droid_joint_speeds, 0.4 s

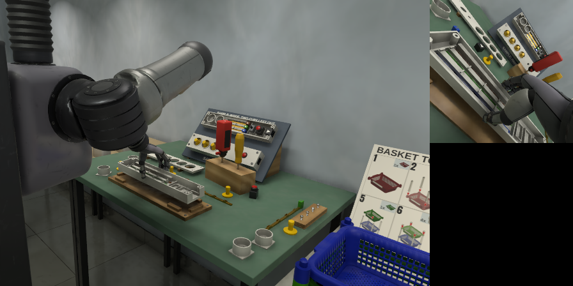R joints 112 4 51 111 61 71 -49, 459 51 71, 7 -3 -100, 96 -26 8, 62, tips 12 4 105, 18 78 105, 3 78 105, -11 78 102. Torso joints 764. Base. Camera -318 -536 433, 87 42 -26, 44 -90 5

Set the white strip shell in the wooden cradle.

[-0.02, -0.02, 0.00, -0.02, 0.00, 0.00, 0.01, 0.41, 0.000, 0.000, 0.000, 0.000, 0.000, 0.000, 0.000, 0.000, 0.000, 0.000, 0.000, 0.000, 0.000, 0.000, 0.000, 0.000]
